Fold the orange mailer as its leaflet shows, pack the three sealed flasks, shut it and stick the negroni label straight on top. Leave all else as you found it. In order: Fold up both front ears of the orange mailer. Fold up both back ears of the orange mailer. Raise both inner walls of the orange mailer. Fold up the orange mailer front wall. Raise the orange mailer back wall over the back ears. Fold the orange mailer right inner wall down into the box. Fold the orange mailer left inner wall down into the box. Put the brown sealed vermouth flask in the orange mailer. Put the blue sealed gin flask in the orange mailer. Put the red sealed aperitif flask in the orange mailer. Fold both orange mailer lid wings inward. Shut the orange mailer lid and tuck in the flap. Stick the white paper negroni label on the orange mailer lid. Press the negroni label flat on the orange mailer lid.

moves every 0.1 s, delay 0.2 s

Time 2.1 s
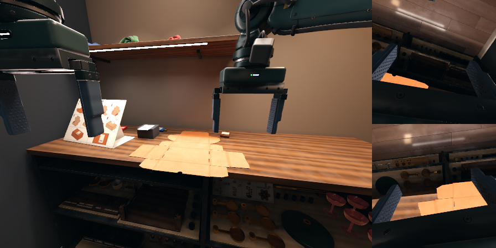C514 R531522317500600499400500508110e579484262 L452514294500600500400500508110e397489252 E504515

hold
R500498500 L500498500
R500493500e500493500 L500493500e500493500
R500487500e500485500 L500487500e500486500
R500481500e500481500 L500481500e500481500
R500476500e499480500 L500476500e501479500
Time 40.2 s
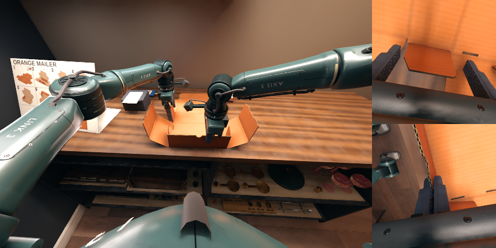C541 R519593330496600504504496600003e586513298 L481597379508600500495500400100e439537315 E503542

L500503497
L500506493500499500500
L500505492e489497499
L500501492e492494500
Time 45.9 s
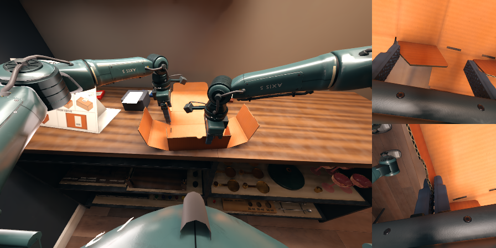C541 R520594329496600502502498600004e586513298 L479589367508600503505502400102e422527311 E503542

L501498484497500500500
L501498483
L501499482
L501501483
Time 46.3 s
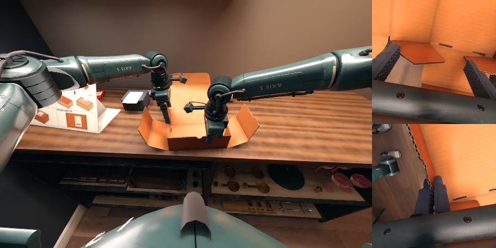C541 R520594329496600502502498600004e586513299 L479586361509600503506503400102e419525310 E503542

L501502485
L501504490
hold
hold
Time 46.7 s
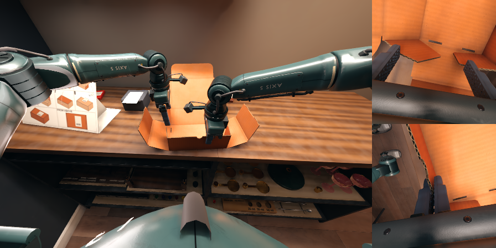C541 R520594329496600502502498600004e586513299 L479585358509600503506503400101e416524309 E503542

L501503492
L501502486
L501502484
L501504485497500500493
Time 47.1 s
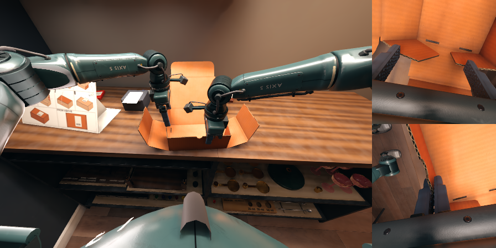C541 R519594329496600502502498600004e586513299 L480584355508600503506502400101e415523308 E503542

L501505486496500500500
L501507486497500500490
L501509487
L500509488498500500495
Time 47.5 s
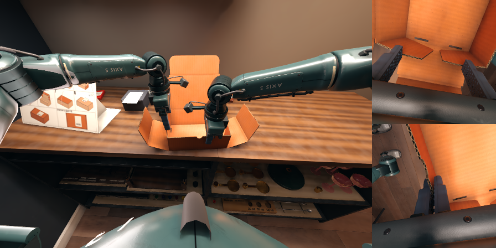C541 R519594329496600502502498600004e586513299 L480585349509600501506500400087e413523307 E503542

L500510490
L500509493
L500509495
hold
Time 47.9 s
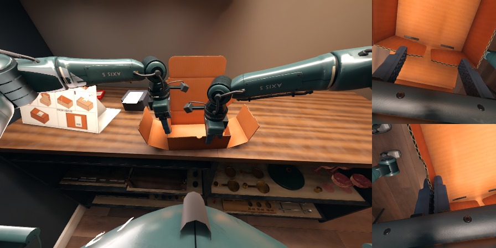C541 R519594329496600503502497600003e586513299 L480586346509600501506500400081e411524307 E503542

hold
R501497502500503500527
R501487503
R503468502500504500500
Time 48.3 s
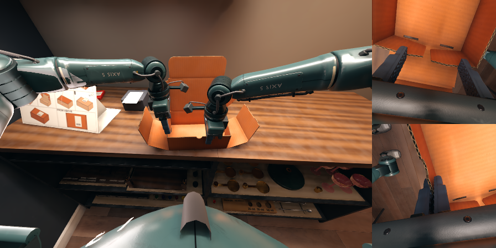C541 R520593329496600503502497600007e586513298 L480586345509600500506500400082e411524307 E503542

R507455501499505501540
R520458505498513504539
R534469510496523507500e531493478
R543478514494531510500e535500476
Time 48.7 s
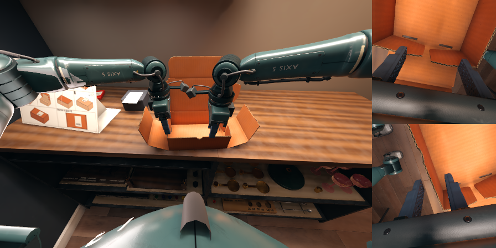C541 R524577331494600502513499599043e592507293 L481586345509600500506499400082e412524307 E503542

R546483516493534511500e536506476
R547486516493534511500e533509476
R547487516494534512500e530510476
R547491517494535514500e529513475
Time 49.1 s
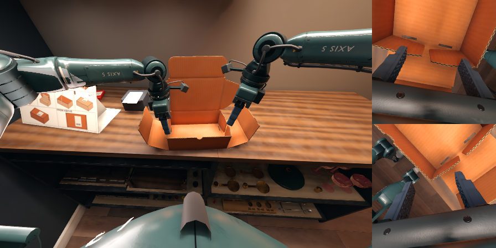C541 R543568337478598499557513581064e607509283 L480586345509600499506499400082e411524307 E503542

R547496518494536518500e529517473
R544506517496536522500
R540515517499535526500
R535524518500533528500
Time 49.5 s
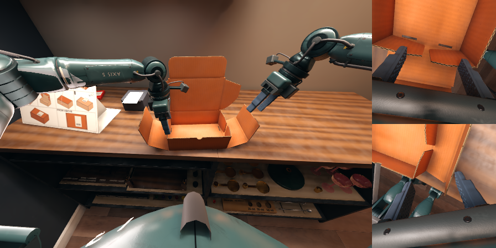C541 R564567345454588510584539538064e620517270 L480587345509600499506499400082e411524307 E503542

R529531518500529528500
R516540516499518524500
R503546513499508519500
R496541510500503514500
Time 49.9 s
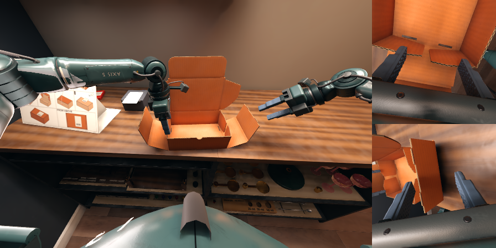C541 R576580352431565533570572504064e628532261 L480587345509600499506499400082e411524307 E503542

R495530507500501510500
R497516504
R499505501500500501500
hold
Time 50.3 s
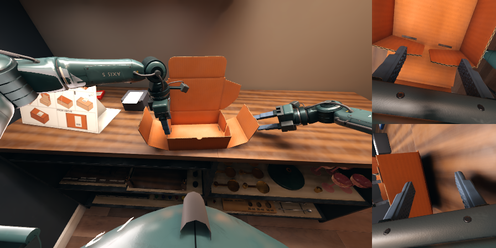C541 R575594355423553534557582502064e626540265 L480587345509600499506499400082e411524307 E503542

hold
R484500501
R469499502500499500500e497494508
R463497501
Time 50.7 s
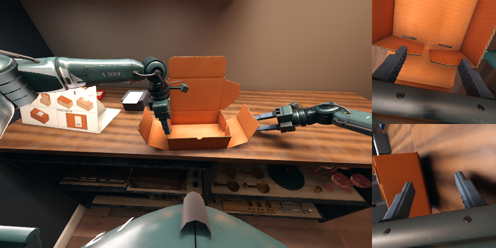C541 R572593355423553534557582502064e626540266 L480587345509600499506499400082e411524307 E503542

R463495500
R461493499
R461490499
R463489499500500497500
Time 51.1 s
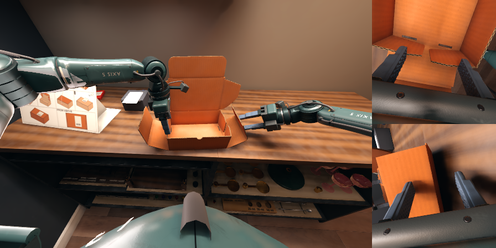C541 R553590355422553534557582502064e624537270 L480586345509600499506499400082e411524307 E503542

R466490499500500494500
R470493499500500489500
R475496500501500485500
R482499500501500483500
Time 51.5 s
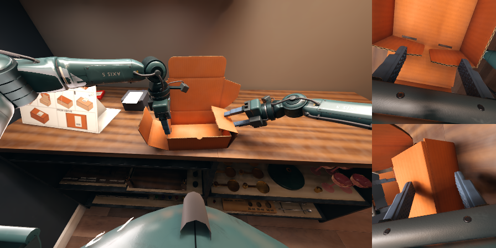C541 R540587354428560534565576502064e619529276 L480586345509600499506499400082e411524307 E503542

R488502500500500483500
R493504501500500482500e473466514
R496505501500500481500e473471512
R498506501501500482500e471473511
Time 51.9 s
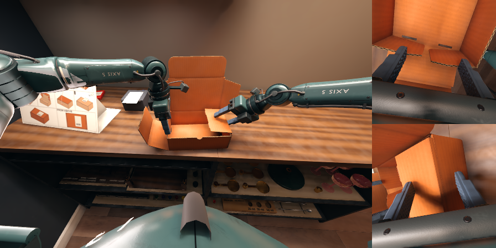C541 R535587354446576535582557504064e608512283 L480587345509600499506499400082e411524307 E503542

R499506501501500482496e470476510
R500507501500500482500e471481510
R501507501500500481495e471485511
R502508501500500481500e472489511
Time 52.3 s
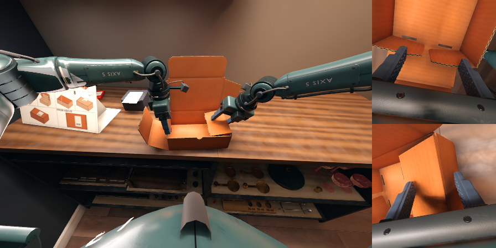C541 R534590354472589536596528504057e596502287 L480586345509600499506499400082e411524307 E503542

R502509501501500482495e475495511
R502511501501500485500e481501510
R503513501500501488494e487506510
R505514501500501493500e496510508
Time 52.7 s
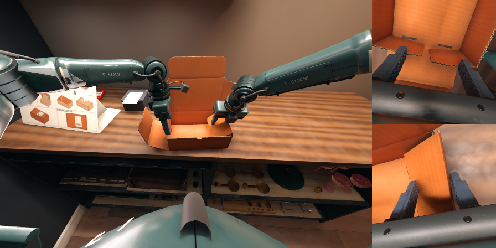C541 R535593354493592537600506505052e585499292 L481587345509600499506499400082e411524307 E503542

R505514501500500498492e503511505
R504513500e505512504
R503511500500500500493e506511503
R505510500e507510502
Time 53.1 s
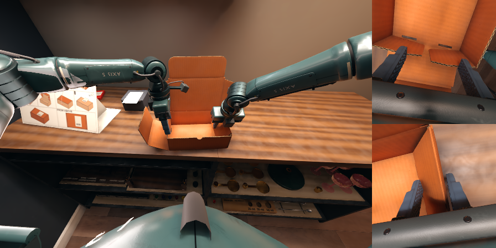C541 R536598354498593538600500504038e585503294 L480586345509600499506499400082e411524307 E503542

R507508500499500499489e508510501
R507505501e509509500
R507502501499500500490e509507499
R506500501500500500490e507505499
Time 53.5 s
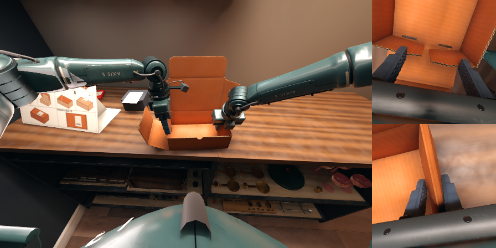C541 R538600354498593538600500505021e589507295 L481586345509600499506499400082e411524307 E503542

R503499501500500499492e506505499
R502498501e505506500
Re505505500
hold
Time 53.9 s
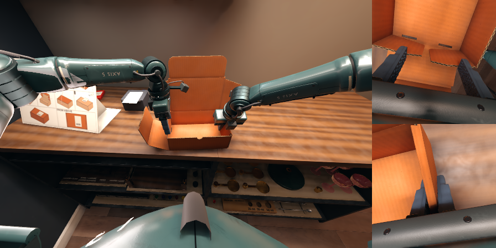C541 R539600354499593537600500504011e591510295 L480586345509600499506499400082e411524307 E503542

R501499501500500500497
hold
R500500501
hold
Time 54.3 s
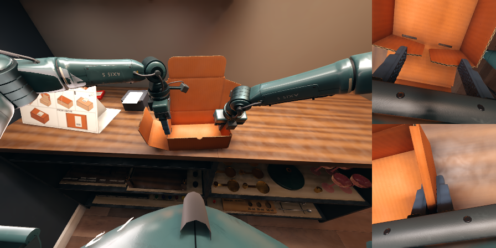C541 R539600354499593537600500504009e592511295 L480587345509600499506499400082e411524307 E503542

hold
R500506501e504509501
R500512501e507518503
R500516500e505518504
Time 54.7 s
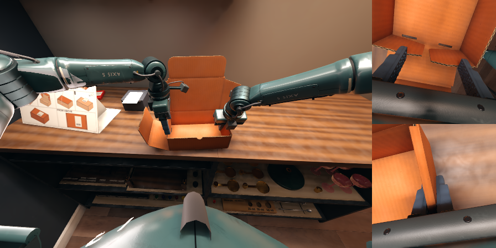C541 R539600354499593537600500505009e593512295 L480586345509600499506499400081e411524307 E503542

R500520500e502517505
R500523500e501517505
R500524500e500517505
hold
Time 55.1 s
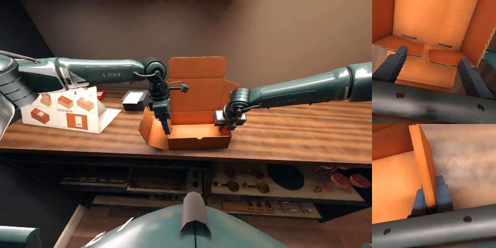C541 R539601355498592538600500505009e595517296 L480587345509600500506499400081e411524308 E503542

R500523500499500499515
R501523500499500498500
R502522500499500496527e496513506
R505519502502500492500
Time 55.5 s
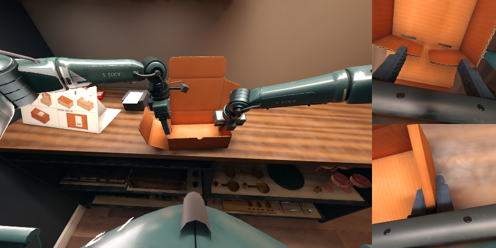C541 R539602355499593536600499505018e595518296 L480586345509600499506499400082e411524307 E503542

R507519503504500489500
R506520504504501491500
R504521503504501495500
R503520504505501497500
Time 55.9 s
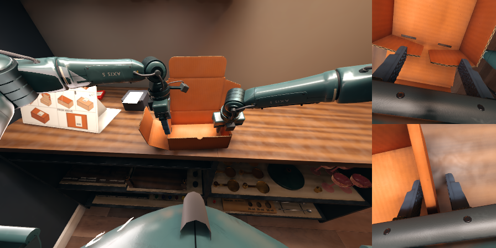C541 R541603354509594534599489506036e592518298 L480586345509600499506499400081e412524308 E503542

R502519504505501498500
R500514504505501502500
R498509504505501505516
R497504503505501507500
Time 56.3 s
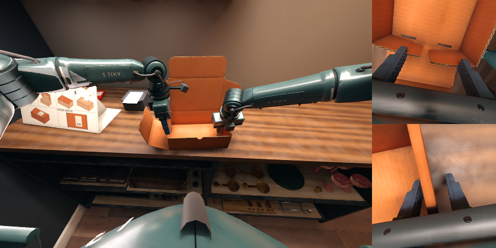C541 R540603354506594534599492506037e593518298 L480586345509600499506499400081e412524307 E503542

R496501503504501507500
R498501503503501505500
hold
hold
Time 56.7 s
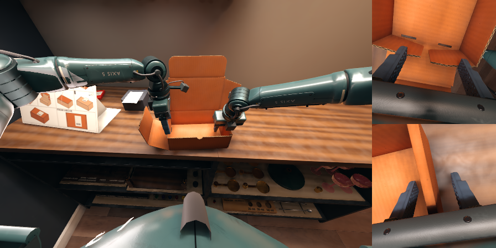C541 R539602354499593536600500505052e596519295 L480586345509600499506499400081e411524307 E503542

hold
R503507501501500494500 L500499500
R506510501501500489500 L500487499
R505511501501500492500 L499469493
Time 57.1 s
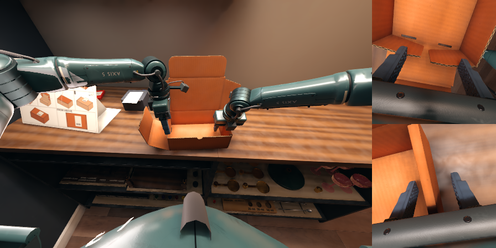C541 R539602354501593537600497504052e596519296 L480586344508600499506498400082e411523307 E503542

L497458487500499499482
L491462487498489497500e486482488
R502509502502500499500 L485472492496477495500e479488485
L479483497494468492500e473495482
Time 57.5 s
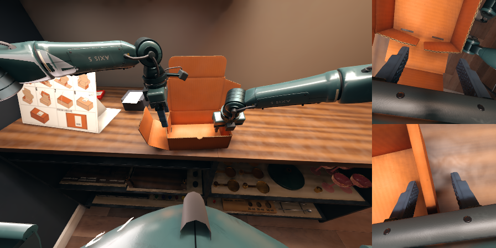C541 R540602354507593536599490505052e593518297 L478571340511599499513498401067e407517303 E503542

R501509502 L476491500493461490500
L474496502492458489500
L473498503493459488500
L471501506494460485500
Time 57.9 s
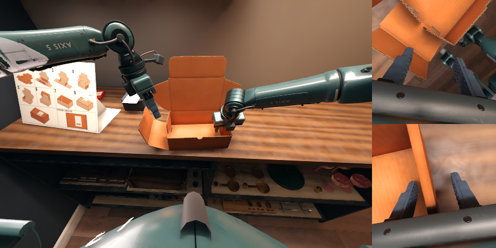C541 R541602354507593536599490505052e593518297 L468565339526597500562484423064e394517294 E503542

L469505508495460482500
L466512510497462478500
L465517513500465475500
L467525515501469473500
